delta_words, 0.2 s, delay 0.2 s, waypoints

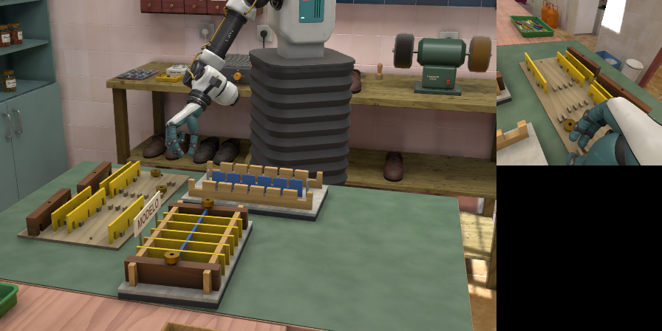R -169 534 1602, 16 90 -40, -92 -1 -39, 12, tips 15 33 124, 23 61 125, 6 61 125, -10 40 66, -21 39 59. Base. Camera 640, 0 34 94, 100 0 0

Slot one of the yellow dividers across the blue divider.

R left 80 cw 18 open 1t500500500i500500500m500500500r500500500l499500500 B500500500
